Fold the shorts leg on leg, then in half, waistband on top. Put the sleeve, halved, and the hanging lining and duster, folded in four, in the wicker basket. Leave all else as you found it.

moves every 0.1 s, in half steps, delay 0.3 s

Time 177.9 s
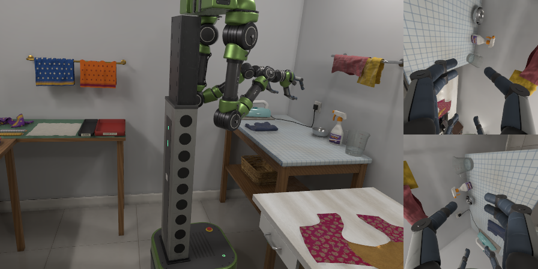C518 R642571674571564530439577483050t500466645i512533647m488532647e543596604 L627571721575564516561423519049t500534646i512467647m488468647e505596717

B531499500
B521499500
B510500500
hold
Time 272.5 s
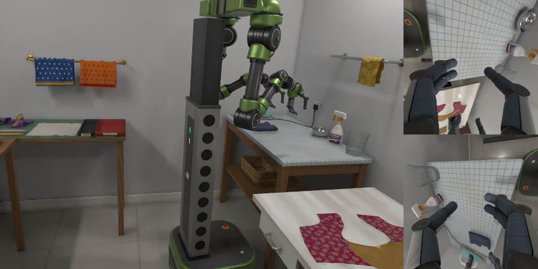C518 R643594674541590514414543473049t500466646i512533647m488532647e558595603 L623597724543590505586457529049t500534646i512467647m488467646e508592727

R560418512501508495500
R567410512501508495500
R574402513501508495500 L499498498
R579398513501510495500
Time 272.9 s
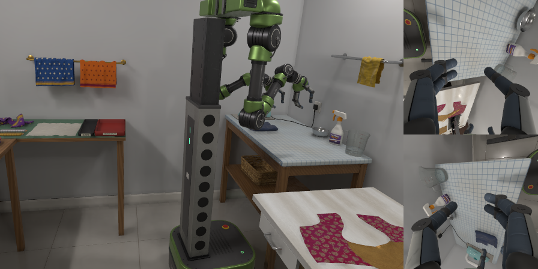C518 R652582676544589512414545477049t500466646i512533647m488532647e568597617 L623597724543590505586457529049t500534646i512467647m488467646e508592727

R579398513503510494500
R579398513503510494500
R578400511501508495500
R576402512501508495500
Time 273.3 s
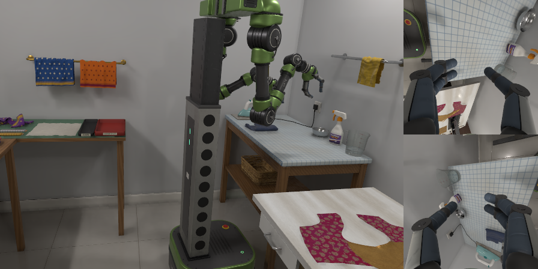C518 R665566678547588511414548482049t500466646i512533647m488532647e586594633 L623597724543590505586457529049t500534646i512467647m488467646e508592727

R576404512501508495500
R574408513501508495500
R573410511502506496500
R570414510502506496500
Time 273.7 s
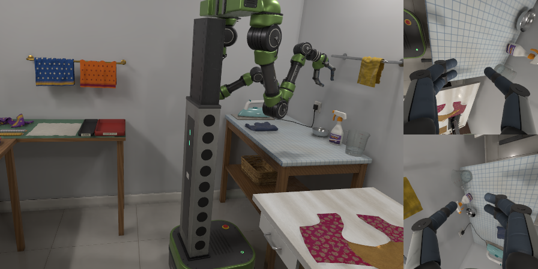C518 R677551681549586510415550486049t500466646i512533647m488532647e599588644 L623597724543590505586457529049t500534646i512467647m488467646e508592727

R570416510
R570418510
R568418510
R566418511500498500500
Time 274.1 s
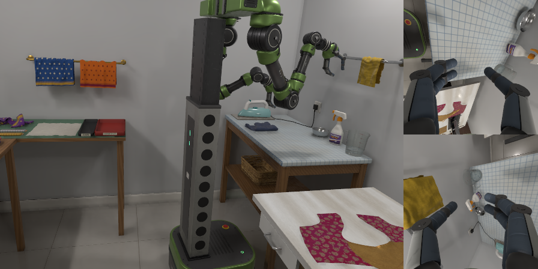C518 R691535683551585509415552490049t500466646i512533647m488532647e618574655 L623597724543590505586457529049t500534646i512467647m488467646e508592727

R565416509
R562418508
R562422508500498500500
R561428509
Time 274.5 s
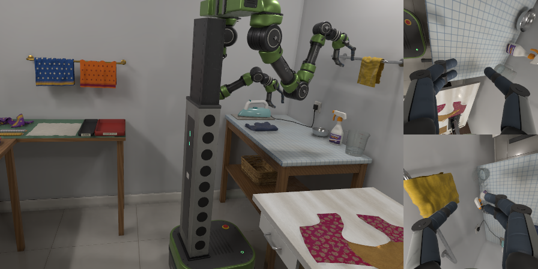C518 R703522686551586509415552490049t500466646i512533647m488532647e630562659 L623597724543590505586457529049t500534646i512467647m488467646e507592728

R561438509499498503500
R561450509
R560466512499496503500
R558480513
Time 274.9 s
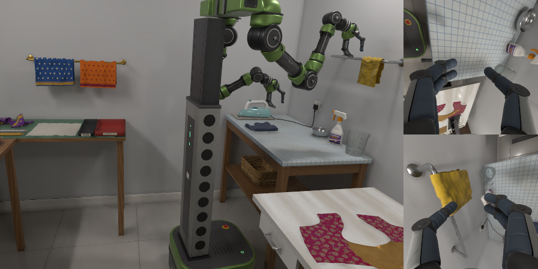C518 R713510688550586509415551489049t500466646i512533647m488532647e639548661 L623597724543590505586457529049t500534646i512467647m488467646e507592728

R555494512500496500500
R554502513500494500500
R548508512498494501500
R543512510499494503500
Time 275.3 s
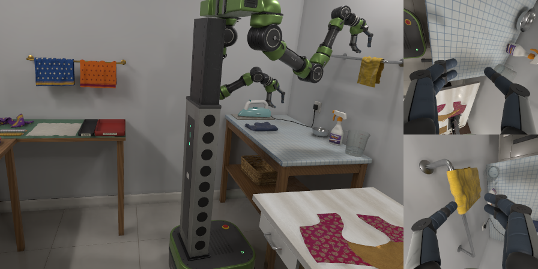C518 R724506690548587509414549487049t500466646i512533647m488532647e644540661 L623597724543590505586457529049t500534646i512467647m488467646e507592728

R534512508
R529512506501496502500
R522514506
R516512504498498501500
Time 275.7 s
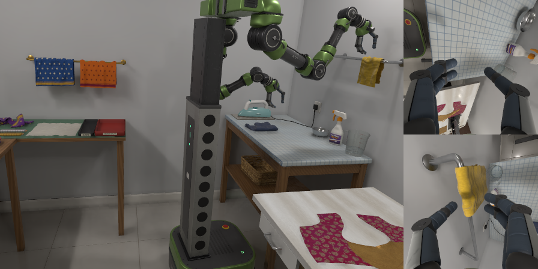C518 R732507693547588510414548484049t500466646i512533647m488532647e646537660 L623597724543590505586457529049t500534646i512467647m488467646e507592728

R511510503
R507506500500498500500
R503502501
hold
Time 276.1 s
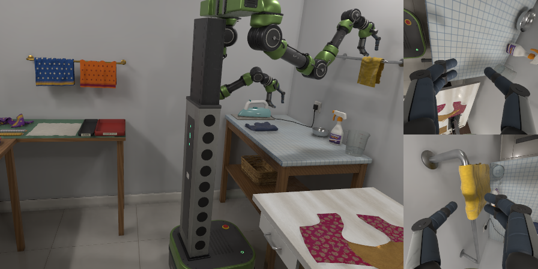C518 R735510694546588510413547482049t500466646i512533647m488532647e647536660 L623597724543590505586457529049t500534646i512467647m488467646e507592728

R499498498500500500500
hold
hold
hold
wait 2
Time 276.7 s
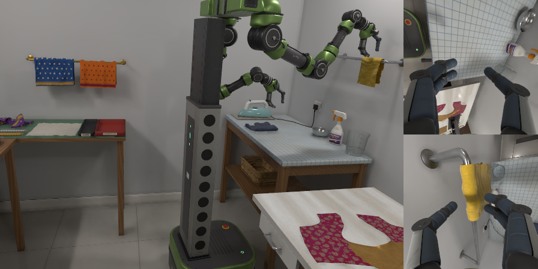C518 R736510694546588510413547482049t500466646i512533647m488532647e647536659 L623597724543590505586457529049t500534646i512467647m488467646e507592728

R495498499
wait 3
R497500499t500504500i500496500m500497500
R500504500t500503499i500498499
R504510500t500503500i500497500
R507516500t500503500i500498500m500497500
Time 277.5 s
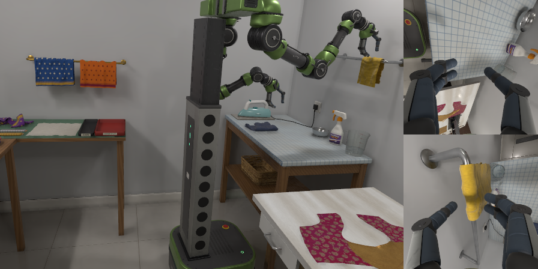C518 R736510694546588510413547482049t500467646i512532647m488532647e647536659 L623597724543590505586457529049t500534646i512467647m488467646e507592728

R509520500t500501500m500499499
R509524500m500499500
R510524501
R510524501
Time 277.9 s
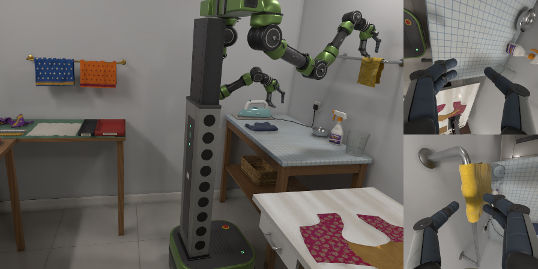C518 R737513694546588510413547482042t500470645i512529646m488529647e647537659 L623597724543590505586457529049t500534646i512467647m488467646e507592728

R510524501
R510524501
R510524501
R510522501
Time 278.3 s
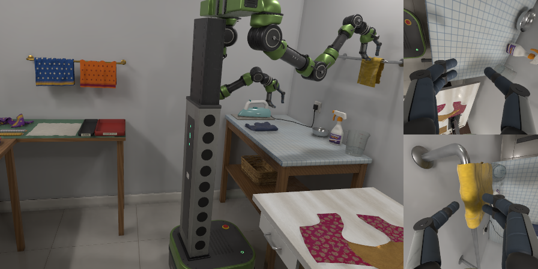C518 R739517695546588510413547482042t500470645i512529646m488529647e646539658 L623597724543590505586457529049t500534646i512467647m488467646e507592728

R507516500
hold
R499504498
R499500498
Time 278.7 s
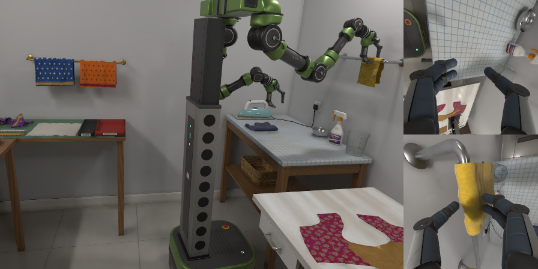C518 R741521695546588510413547482042t500470645i512529646m488529647e646540658 L623597724543590505586457529049t500534646i512467647m488467646e507592728

Rt500505500i500495500m500495500
hold
Rm500495500
Rt500505500i500495500m500495500
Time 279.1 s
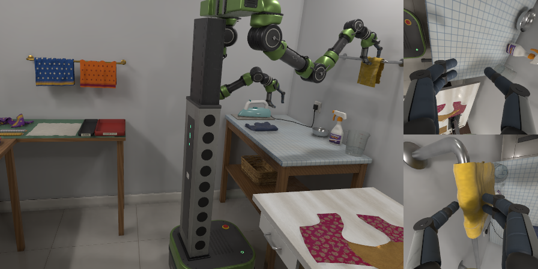C518 R741522695546588510413547482040t500471645i512528646m488528647e646541658 L623597724543590505586457529049t500534646i512467647m488467646e507592728

Rm500495500
Rt500504500i500495500m500495500
Rt500504500i500495500m500495500
Rt500504500i500495500m500495500
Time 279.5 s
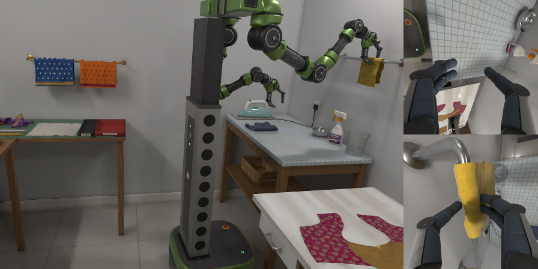C518 R742522695546588510413547482028t500477645i512522646m488521647e646541658 L623597724543590505586457529049t500534646i512467647m488467646e507592728

Rt500504500i500495500m500495500
Rt500504500i500495500m500495500
Rt500505500i500495500m500494500
Rt500505500i500495500m500494500
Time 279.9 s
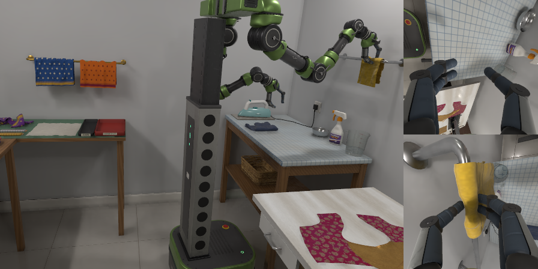C518 R742522695546588510413547482018t500481645i512517646m488516647e646541658 L623597724543590505586457529049t500534646i512467647m488467646e507592728

Rt500501500i500495500m500493499
Rt500501499i500494500m500497499
Ri500493499
Ri500492499
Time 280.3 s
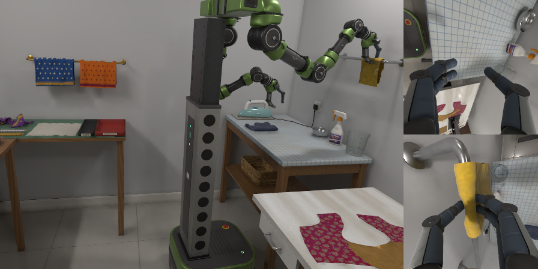C518 R741521695546588511414547482016t500481647i512514647m488514648e646541658 L623597724543590505586457529049t500534646i512467647m488467646e507592728

Rt500503499i500496498m500496498
Rt500506498i500493497m500494498
Rt500510497i500491496m500491497
Rt500511496i500490496m500490497
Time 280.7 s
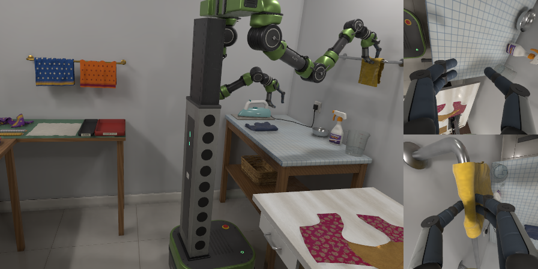C518 R741522695546588510413547482016t500481646i512513649m488514648e646541658 L623597724543590505586457529049t500534646i512467647m488467646e507592728

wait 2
R496496498
R496494498
R496492498
hold
R495490499
R494488497m500490496
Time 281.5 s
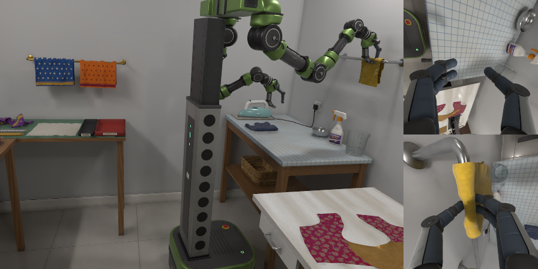C518 R741522695545589510413547482015t500482646i512513648m488514648e646541658 L623597724543590505586457529049t500534646i512467647m488467646e507592728

R494486497
R492484498
hold
R489482497
Ri500488495
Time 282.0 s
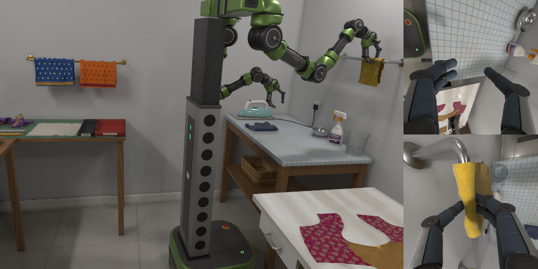C518 R741521695545589510413546482015t500482646i512513648m488514648e646541658 L624597724543590505586458529049t500534646i512467647m488467646e507592728

R491484496
R494490497
R499498498
R502504499
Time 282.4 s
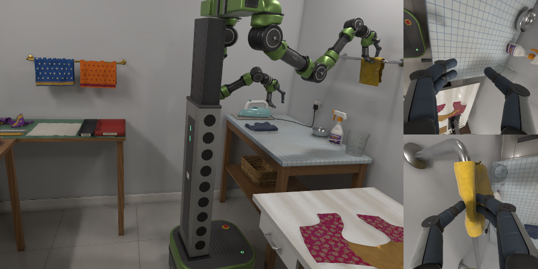C518 R740519695546588511414547482012t500485645i512514648m488514648e646540658 L623597724543590505586457529049t500534646i512467647m488467646e507592728

hold
R500502500
hold
R499500498
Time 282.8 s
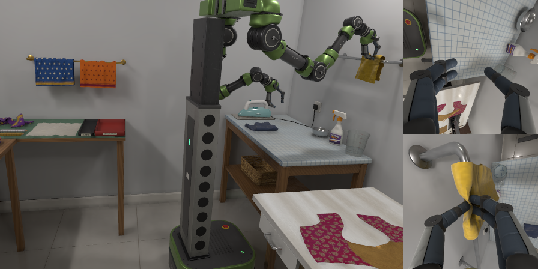C518 R740518695546588511414547482000t500491642i512507645m488507645e646539658 L623597724543590505586457529049t500534646i512467647m488467646e508592727

hold
R499500498
R496500498
R496500498
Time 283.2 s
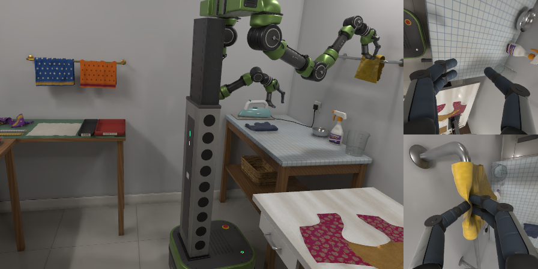C518 R740517695546588511414547482000t500491642i512506645m488506644e646539658 L623597724543590505586457529049t500534646i512467647m488467646e508592727

R496498498m500498500
hold
R495496499i500497499
R495496499t500502500m500498499
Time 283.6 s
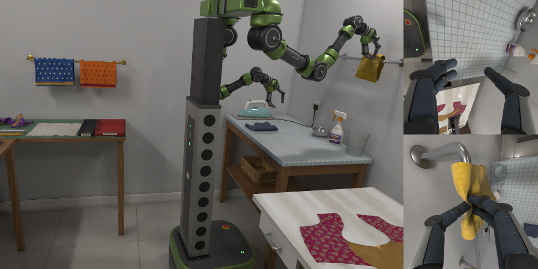C518 R740517695546588511414547482000t500491642i512505645m488505644e646539658 L623597724543590505586457529049t500534646i512467647m488467646e507592728

R495494499
Ri500497499m500498499
R495494499m500497499
R495494499t500503499
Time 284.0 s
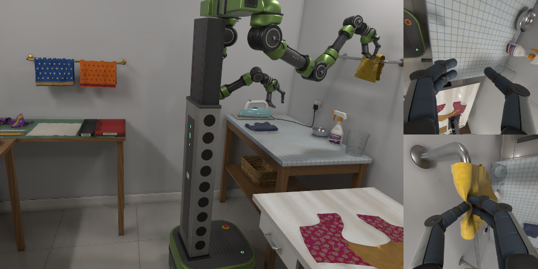C518 R739517695546588511413547482000t500491643i512504645m488505645e646539658 L623597724543590505586457529049t500534646i512467647m488467646e507592728

R494492497
R494490497i500496499
R494490497
R494488497
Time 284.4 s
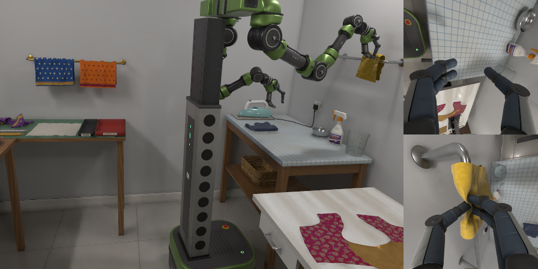C518 R739516695546588510413547482000t500491643i512504645m488504645e646539659 L623597724543590505586457529049t500534646i512467647m488467646e507592728

R492488498
hold
hold
hold
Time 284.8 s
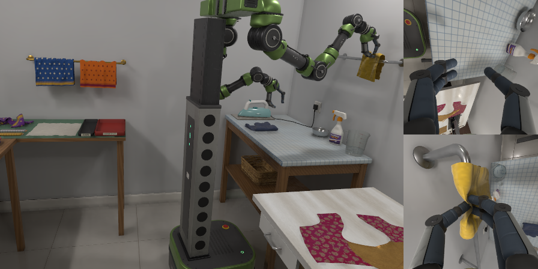C518 R738515695546588510413547482000t500491643i512504645m488504645e646538659 L623597724543590505586457529049t500534646i512467647m488467646e507592728

hold
hold
hold
hold
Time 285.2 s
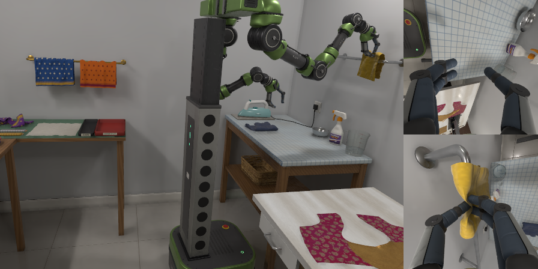C518 R738514695546588510413547482000t500491643i512504645m488504645e646538659 L623597724543590505586457529049t500534646i512467647m488467646e507592728

hold
R496494498t500505498i500495498m500496499
R496490498499500498500t500507497i500493497m500494498
R496482498
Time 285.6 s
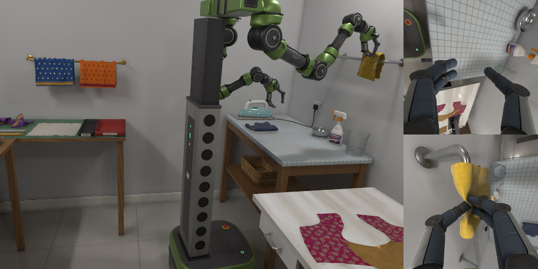C518 R738514695546588510413547482000t500491643i512504645m488504645e646538659 L623597724543590505586457529049t500534646i512467647m488467646e507592728

R497474499499502498500
R497464499499502498500t500508497
R497456499
R496446498501502497500i500493497
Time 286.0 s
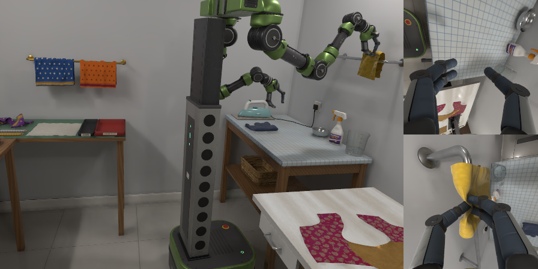C518 R738513695546588510414547482000t500491643i512503645m488503645e647537659 L623597724543590505586457529049t500534646i512467647m488467646e507592728

R496438498500504496500m500494497
R496430498501504495500
R497426499501504495500
R496422498501506495500
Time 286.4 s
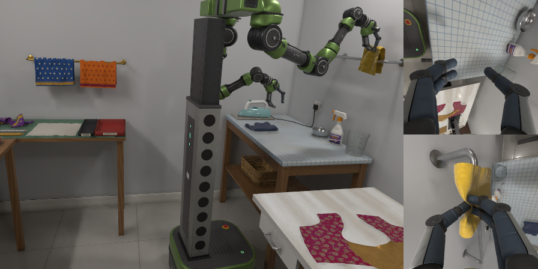C518 R738505695547588509414548483000t500491643i512503645m488504645e648532660 L623597724543590505586457529049t500534646i512467647m488467646e507592728

R496424498500506493500
R495428499500508493500
R495436499500508493500
R495446499502508492500
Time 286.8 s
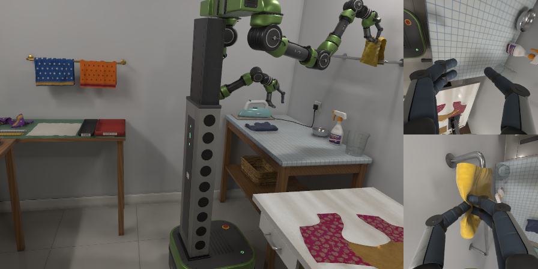C518 R738493695550586508415551486000t500491643i512503645m488504645e650524662 L623597724543590505586457529049t500534646i512467647m488467646e507592728

R495458499502508492500
R495470499502508492500
R494482497500510491500
R485492497500510491500
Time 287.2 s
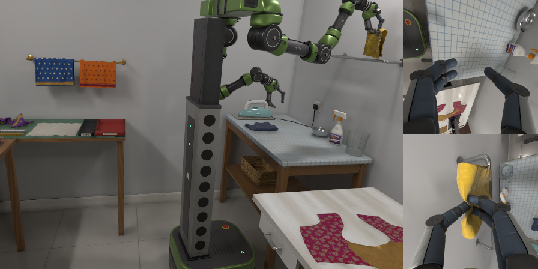C518 R737482695555584507417555490000t500491643i512503645m488504645e650516665 L623597724543590505586457529049t500534646i512467647m488467646e507592728

R471500498500510491500
R452506497500510488500
R438512496500512488500
R425514497500512488500
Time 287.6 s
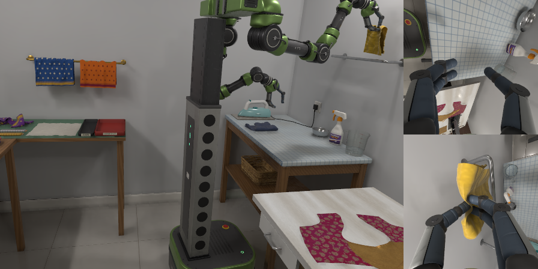C518 R736480694559581504419559495000t500491643i512503645m488504645e648518667 L623597724543590505586457529049t500534646i512467647m488467646e507592728

R418516498500514488500
R417520499499514489500
R419522500500514491500
R429526501499514494500
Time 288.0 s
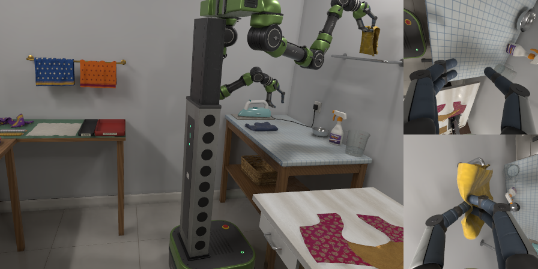C518 R725482694565576500424565500000t500491643i512503645m488504645e643528671 L623597724543590505586457529049t500534646i512467647m488467646e507592728

R436528502501514497500
R446536503500514500500
R451542503499514503500
R455556502499516503500
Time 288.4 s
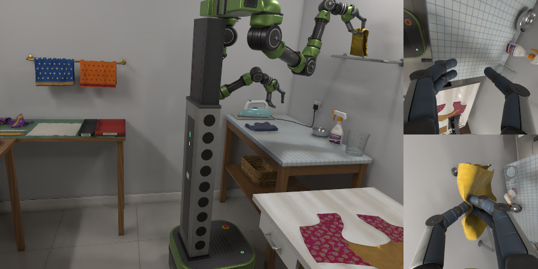C518 R713487694568573494427568506000t500491643i512503645m488504645e636536676 L623597724543590505586457529049t500534646i512467647m488467646e507592728

R456568504500516504500
R458580503500516504500
R458590503501516506500
R460598502502516508500
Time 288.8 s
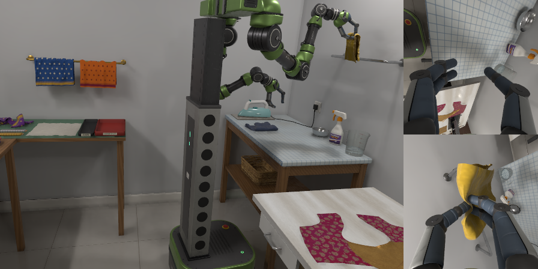C518 R705495695566574489427567513000t500491643i512503645m488504645e629544678 L623597724543590505586457529049t500534646i512467647m488467646e507592727

R461604504502516508500
R464610505502516508500
R466614505503516510500
R466616505504516511500
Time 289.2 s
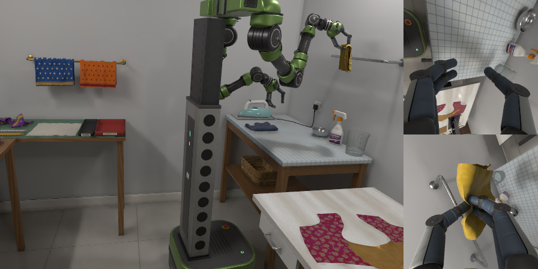C518 R699511696562577484426564520000t500491643i512503645m488504645e622554676 L623597724543590505586457529049t500534646i512467647m488467646e507592727

R469618506504516511500
R471616510504516511500
R474614510504516511500
R475608512505514513500
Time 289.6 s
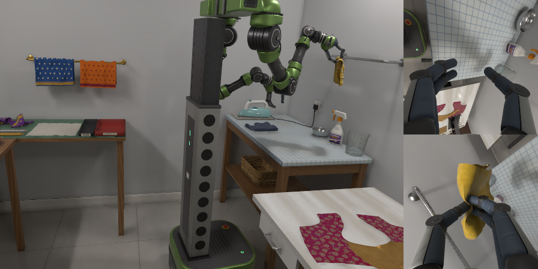C518 R693531697556580480425560528000t500491643i512503645m488504645e614565672 L623597724543590505586457529049t500534646i512467647m488467646e508592727

R478604515505512513500
R480598518506510515500
R482594522509510516500
R483588526512510521500
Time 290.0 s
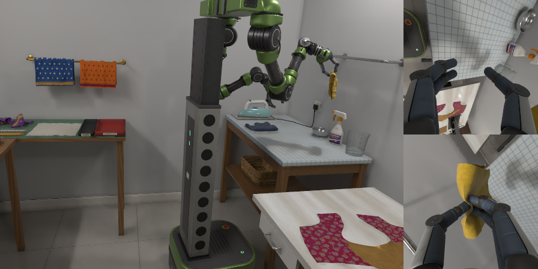C518 R689550699549584478423554536000t500491643i512503645m488504645e609571669 L623597724543590505586457529049t500534646i512467647m488467646e508592727

R482588529514510524500
R484586532517508530500
R483586535519506533500
R485584538521506536500
